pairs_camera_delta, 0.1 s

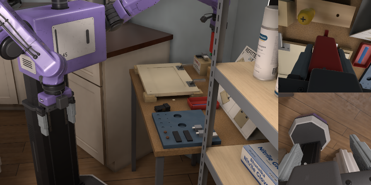R -261 104 1071, -1 90 44, -67 32 -66, 94. L 399 -259 1727, -2 90 44, 16 44 -89, 46. Base. Camera 1548, 1 -90 -44

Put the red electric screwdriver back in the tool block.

R: position x=+0 y=+0 z=+0 | L: position x=+54 y=+7 z=-16 rotation rx=-0.2 ry=+0.4 rz=-0.3 grip=-10 | base forward=+0 left=+0 turn_left=+0.0
